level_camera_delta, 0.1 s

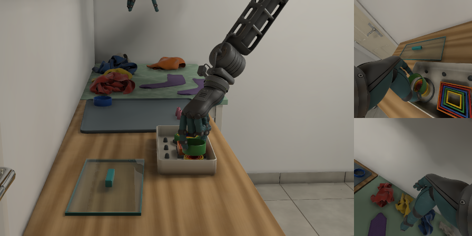R -147 98 2100, -1 100 -1, -99 -1 -11, 96, tips 15 -12 123, 21 106 124, 4 106 125, -13 107 122. L 54 374 1105, 1 100 1, 67 -1 74, 34, tips 15 -14 124, 15 -82 125, 7 -45 63, -10 -43 56. Base. Camera 447, 1 27 96, 100 -2 0

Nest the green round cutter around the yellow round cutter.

R500500500 L500500500500500500485t501481497i501519498m500500500r500500500
